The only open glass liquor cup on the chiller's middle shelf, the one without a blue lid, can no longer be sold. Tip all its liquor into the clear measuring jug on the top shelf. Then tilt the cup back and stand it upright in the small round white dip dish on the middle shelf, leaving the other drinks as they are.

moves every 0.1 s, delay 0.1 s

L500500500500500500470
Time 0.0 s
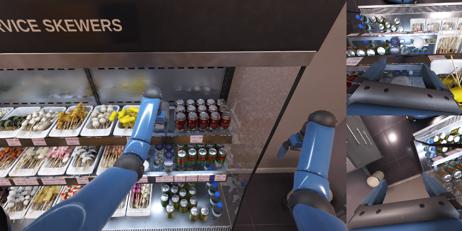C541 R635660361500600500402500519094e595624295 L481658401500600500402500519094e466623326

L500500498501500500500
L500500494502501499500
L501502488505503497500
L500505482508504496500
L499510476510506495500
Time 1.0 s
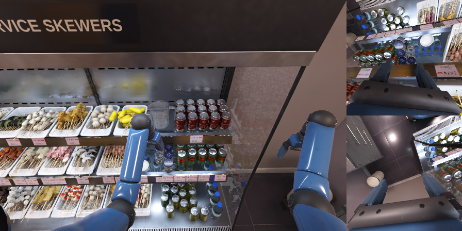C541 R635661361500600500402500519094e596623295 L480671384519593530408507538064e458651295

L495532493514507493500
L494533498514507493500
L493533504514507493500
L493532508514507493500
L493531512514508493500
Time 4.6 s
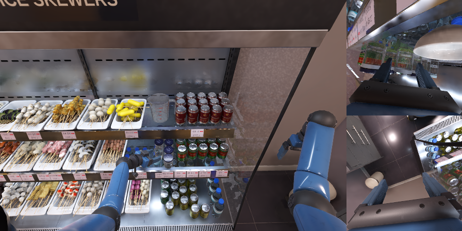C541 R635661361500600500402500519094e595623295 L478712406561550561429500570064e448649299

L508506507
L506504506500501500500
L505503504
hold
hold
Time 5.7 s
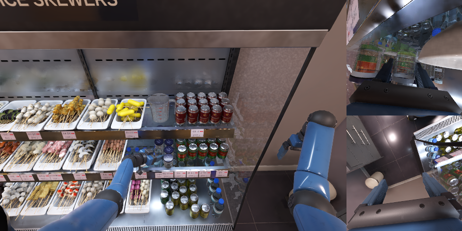C541 R635661361500600500402500519094e595623295 L482715410562550561430500571052e449644306

L500499500500500500490
L500499500500500500490
L500499500500500500490
L499496499
L499491499
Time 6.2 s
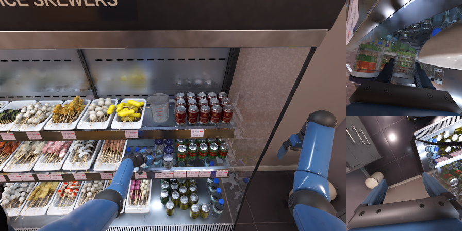C541 R635661361500600500402500519094e595623295 L482715410562550560430500572052e449644306

L498486497
L497484494
L495481491
L493479487
L491476480501499500500
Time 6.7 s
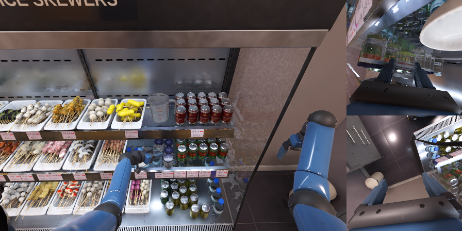C541 R635661361500600500402500519094e595623295 L479705406562551560430500571052e448651295

L489473473501498500500
L490470468500495499500
L492465466500492499500
L496460469501489500500
L500456476501487500500
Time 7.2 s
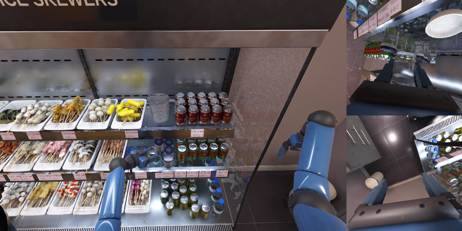C541 R635661361500600500402500519094e596623295 L474688390553551568422500562052e450659270

L503452484501486499500
L503450491501485499500
L503449498500484500500
L503449502500484500500
L503448506501485499500
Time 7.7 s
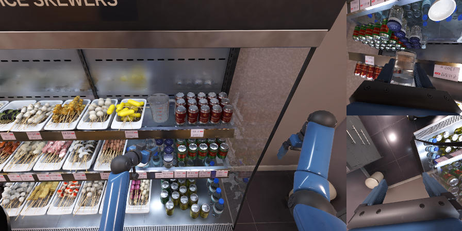C541 R635661361500600500402500519094e596623295 L475662385532551580407500537052e452660264

L502448508501487499500
L502449511500489500500
L501450514500491500500
L501452518500495500500
L501454521500498500500
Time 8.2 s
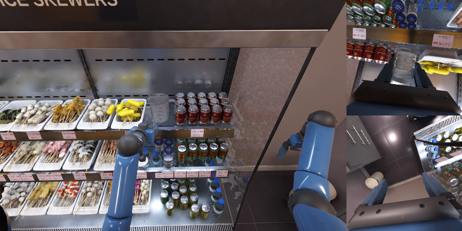C541 R635661361500600500402500519094e595623295 L476634392516550585402500519052e456656282

L500458525
L499463528
L499472527
L500480524
L500488517
